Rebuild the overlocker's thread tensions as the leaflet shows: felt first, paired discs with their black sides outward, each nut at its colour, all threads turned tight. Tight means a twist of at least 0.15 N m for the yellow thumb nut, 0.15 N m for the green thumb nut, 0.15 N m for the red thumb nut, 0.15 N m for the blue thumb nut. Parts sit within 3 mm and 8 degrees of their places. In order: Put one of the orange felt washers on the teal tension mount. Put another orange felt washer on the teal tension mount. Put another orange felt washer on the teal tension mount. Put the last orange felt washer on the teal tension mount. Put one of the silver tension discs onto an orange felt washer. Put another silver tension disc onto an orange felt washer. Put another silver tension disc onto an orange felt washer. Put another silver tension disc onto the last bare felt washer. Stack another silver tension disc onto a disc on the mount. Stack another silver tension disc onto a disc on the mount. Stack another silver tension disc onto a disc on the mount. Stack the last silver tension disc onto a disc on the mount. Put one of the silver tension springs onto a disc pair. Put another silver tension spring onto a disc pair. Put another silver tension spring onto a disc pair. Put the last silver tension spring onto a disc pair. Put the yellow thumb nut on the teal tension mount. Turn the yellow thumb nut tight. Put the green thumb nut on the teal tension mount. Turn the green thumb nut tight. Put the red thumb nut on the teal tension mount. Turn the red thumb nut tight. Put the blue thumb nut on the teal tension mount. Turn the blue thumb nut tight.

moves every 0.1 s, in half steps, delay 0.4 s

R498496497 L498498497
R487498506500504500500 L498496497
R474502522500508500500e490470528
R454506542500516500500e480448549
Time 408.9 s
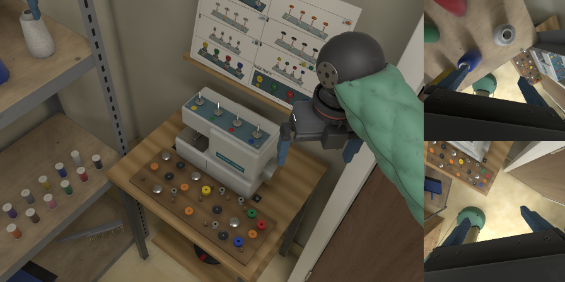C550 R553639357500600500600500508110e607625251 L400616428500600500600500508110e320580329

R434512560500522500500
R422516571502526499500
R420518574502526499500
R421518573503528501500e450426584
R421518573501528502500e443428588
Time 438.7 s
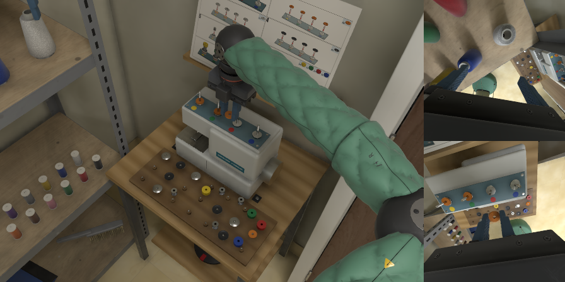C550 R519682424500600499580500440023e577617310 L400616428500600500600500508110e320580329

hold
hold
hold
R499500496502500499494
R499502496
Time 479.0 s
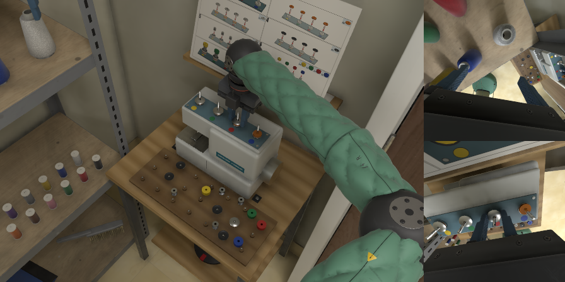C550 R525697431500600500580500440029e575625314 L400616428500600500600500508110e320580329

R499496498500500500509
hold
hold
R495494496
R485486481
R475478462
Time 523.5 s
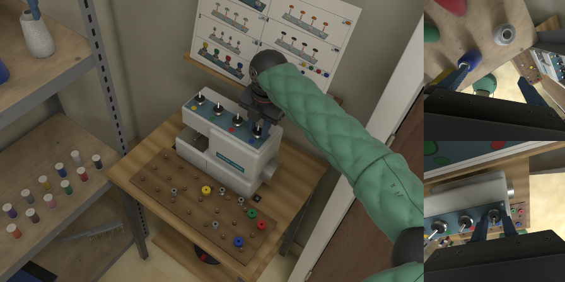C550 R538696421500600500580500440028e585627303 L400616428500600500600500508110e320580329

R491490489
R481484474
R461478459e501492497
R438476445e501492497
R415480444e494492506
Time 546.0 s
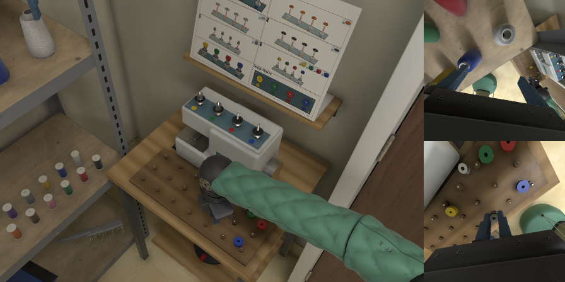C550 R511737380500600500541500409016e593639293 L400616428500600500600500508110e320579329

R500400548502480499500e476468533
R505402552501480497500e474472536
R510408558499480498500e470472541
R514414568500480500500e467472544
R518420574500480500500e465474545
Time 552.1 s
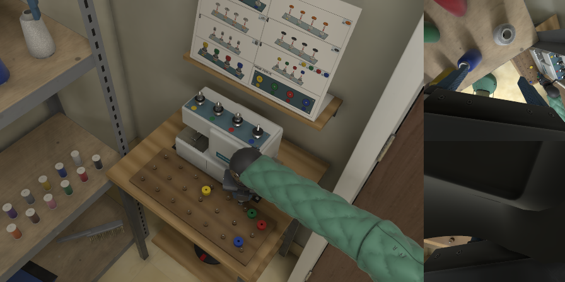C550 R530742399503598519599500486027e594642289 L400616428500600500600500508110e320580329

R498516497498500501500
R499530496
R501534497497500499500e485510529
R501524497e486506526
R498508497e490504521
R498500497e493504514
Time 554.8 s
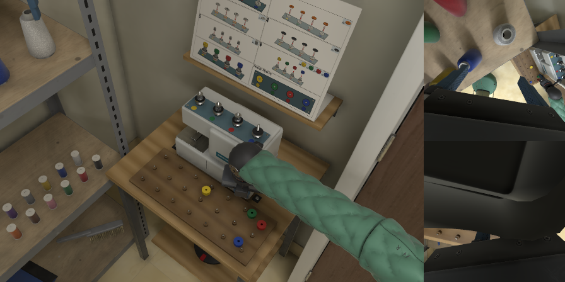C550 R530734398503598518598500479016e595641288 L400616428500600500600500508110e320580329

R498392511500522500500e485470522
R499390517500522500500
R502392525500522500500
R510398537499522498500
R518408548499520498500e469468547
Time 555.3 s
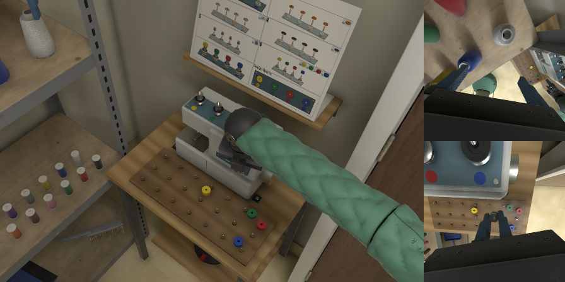C550 R528707400507598517592500461016e595633287 L400616428500600500600500508110e320580329

R527442556500518500500e469474547
R534470562500516500500
R534502552
R525518538
R518520524
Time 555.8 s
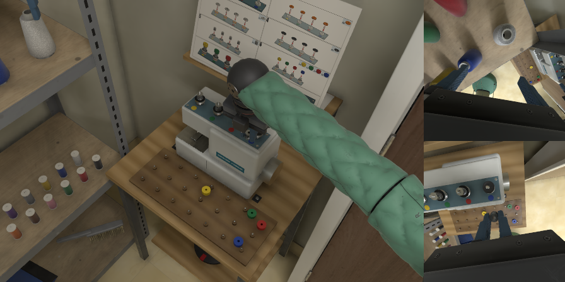C550 R531682409510598515583500445016e592626292 L400616428500600500600500508110e320580329

R509514513
hold
R499500498
hold
hold
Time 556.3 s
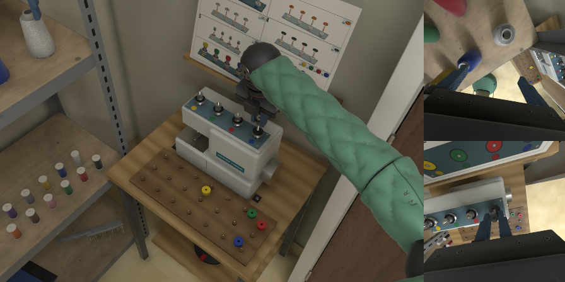C550 R538684421510599514580500440016e588624298 L400616428500600500600500508110e320579329

R498500497
R497502495
R497506495
R498506497
R498504497
hold
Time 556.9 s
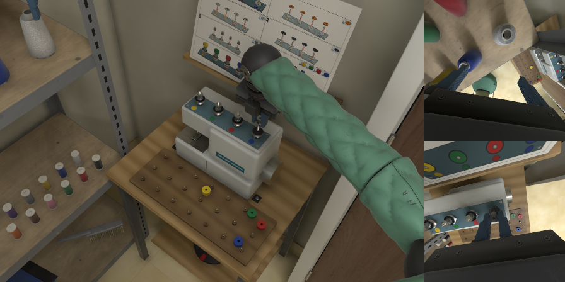C550 R538685421511598514580500440016e587625298 L400616428500600500600500508110e320579329

hold
hold
R499510498
R499524498
R499526498e489504517
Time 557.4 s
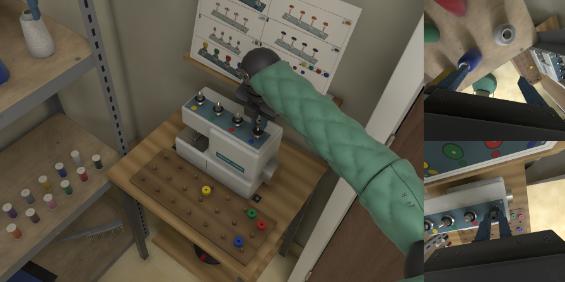C550 R538688421510598514580500440016e588626298 L400616428500600500600500508110e320579329

R498520497
hold
R498500497
hold
hold
R499496498500500500518
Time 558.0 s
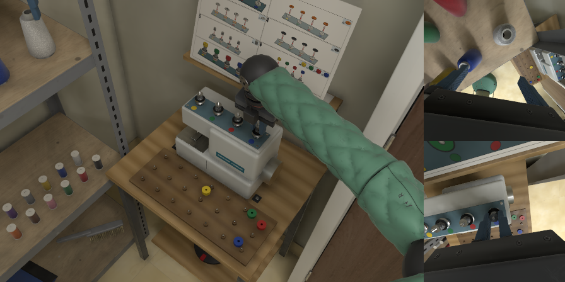C550 R538692421511598514580500440016e587626299 L400616428500600500600500508110e320580329

hold
hold
hold
hold
hold
R491492489
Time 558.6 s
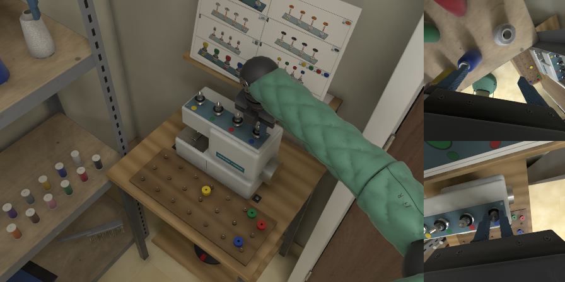C550 R538693421510598514580500440031e588627299 L400616428500600500600500508110e320579329

R482486476
R464480459
R443478442
R425490437
R415512444e489500517
R413538459498502501500e480502532
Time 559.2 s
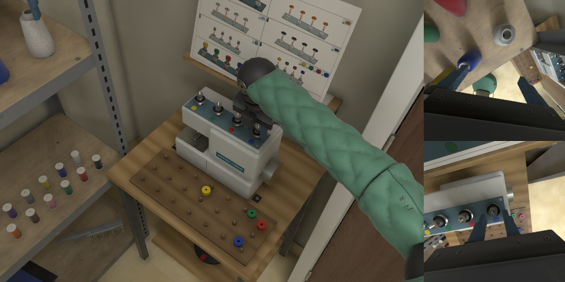C550 R536692418510598514580500440034e588627298 L400616428500600500600500508110e320579329

R421560475495500503500e474512544
R435580488492500506500e468518553
R446592498493500507500
R458596501493500507500
R471598503493500507500
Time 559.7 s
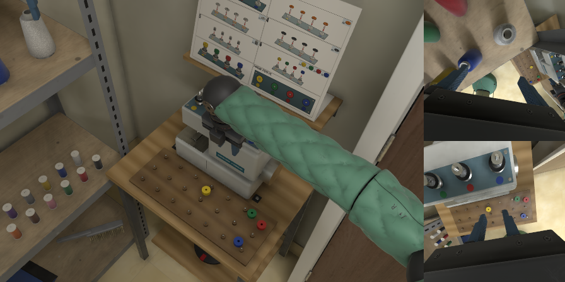C550 R516696405510599514580500440034e588626297 L400616427500600500600500508110e320580329

R480594506493500507500e469534544
R487592506492500506500
R492582506493500504500
R496570501494500506500
R498554501494500506500
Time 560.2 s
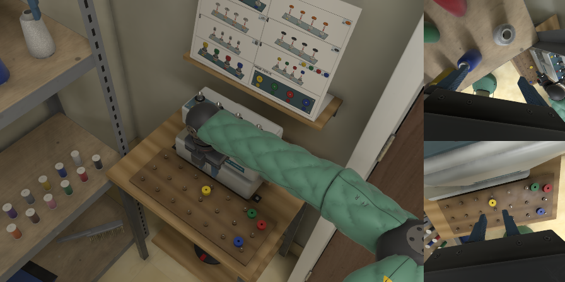C550 R505721406505600506580500440034e583633307 L400616428500600500600500508110e320579329

R501540497e483520521
R499522498
R499508498
R497500499
hold
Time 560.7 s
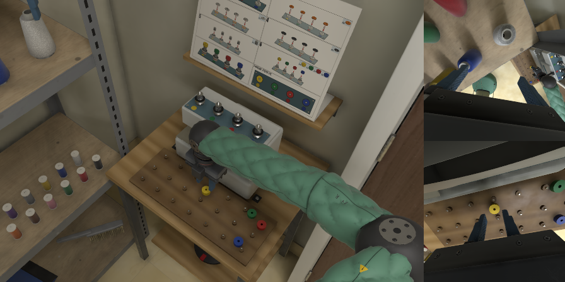C550 R504740407500600500580500440034e578641313 L400616428500600500600500508110e320580329

hold
hold
R499506498
R499516498
R499526498
R499526498
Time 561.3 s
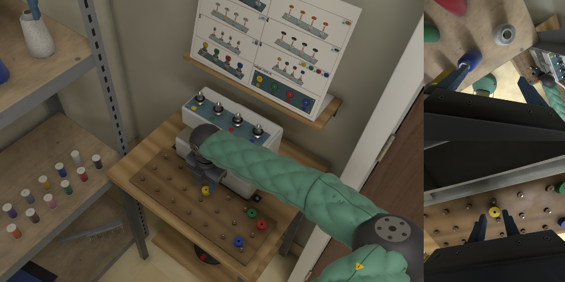C550 R504743407500600500580500440034e578642314 L400616428500600500600500508110e320580329

R501518497
hold
hold
hold
hold
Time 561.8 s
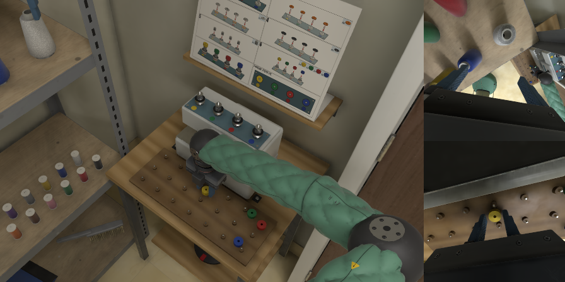C550 R504749407500600500580500440034e577644315 L400616428500600500600500508110e320580329

R499496498500500500493
hold
R499496498502500499493
hold
R499496498500500500493
hold
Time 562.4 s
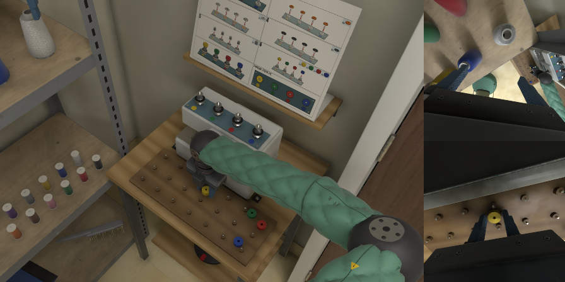C550 R504749407500600500580500440029e577644315 L400616428500600500600500508110e320580329

R499492498
R496474498
R496452498500498500500e493484507
R492428503500488500500
R487416506500476500500
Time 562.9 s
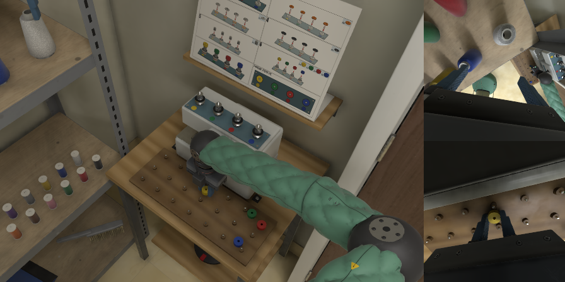C550 R504749407500600500580500440025e577644315 L400616428500600500600500508110e320580329

R481410510500466500500
R480412513500462500500e482474519
R479414516499462498500
R480414520499462498500
R479414523500462500500
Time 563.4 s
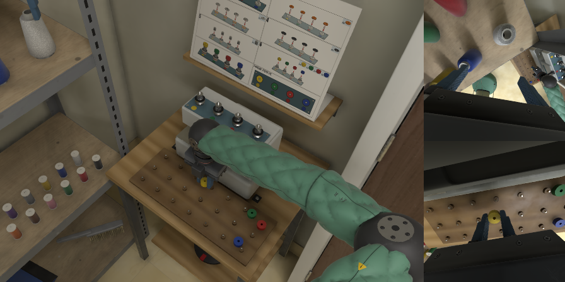C550 R503737408500600500585500447025e578639313 L400616428500600500600500508110e320580329

R480414525500462500500e471476529
R481416529502462499500e468472531
R480418532502460499500e466476532
R483420535500460500500e463478534
R485422539500462500500
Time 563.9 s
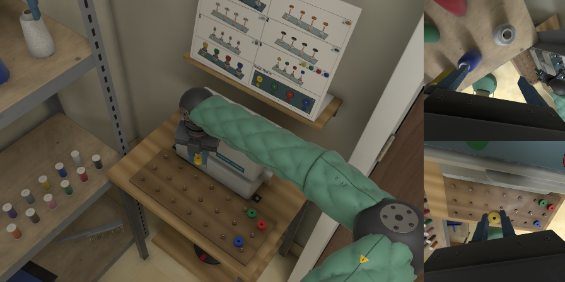C550 R498715413500600500598500479025e575632315 L400616428500600500600500508110e320580329

R486424545500462500500
R490426550502462499500
R493436555502462499500
R499444563502462499500e443490547
R509462571500464500500e438496551
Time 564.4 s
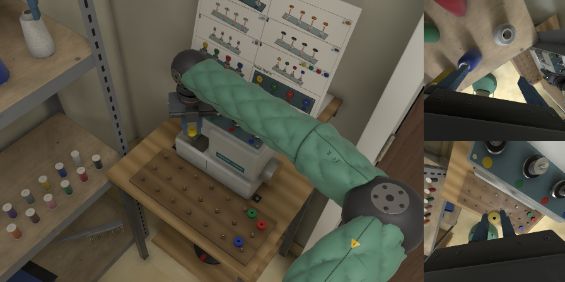C550 R494695422500600500599500513025e569624320 L400616428500600500600500508110e320579329

R515478574500466500500e436504552
R520504563502480499500
R522518548
R518522531502498499500
R513516516
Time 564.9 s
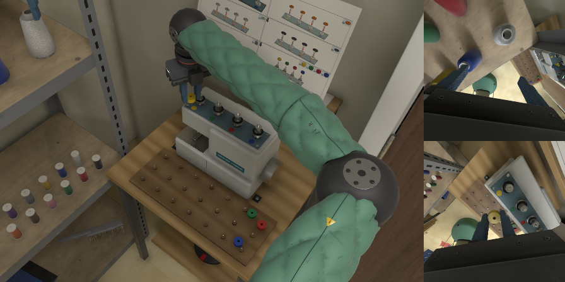C550 R493680438499600500589501546025e559620329 L400616428500600500600500508110e320579329

R504506507
hold
hold
hold
R498500497
